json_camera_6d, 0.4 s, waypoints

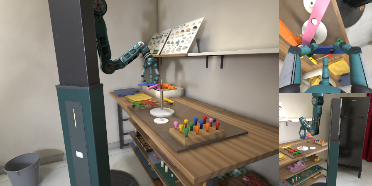R 77 -77 1095, 4 97 25, -79 -12 60, 50, tips 0 -33 153, 29 17 152, -29 17 153. Base. Camera 401, -3 -98 -21
{"arm": {"position": [0.077, -0.077, 1.095], "rotation": [-0.614, 0.218, -0.759, -0.788, -0.120, 0.603], "gripper": 0.050, "thumb": [0.000, -0.033, 0.153], "index": [0.029, 0.017, 0.152], "middle": [-0.029, 0.017, 0.153]}, "base": [0.000, 0.000, 0.000]}

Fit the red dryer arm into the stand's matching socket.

{"arm": {"position": [0.068, -0.103, 1.144], "rotation": [-0.383, 0.213, -0.899, -0.923, -0.040, 0.383], "gripper": 0.049, "thumb": [0.000, -0.033, 0.153], "index": [0.029, 0.017, 0.152], "middle": [-0.029, 0.016, 0.152]}, "base": [0.000, 0.000, 0.000]}
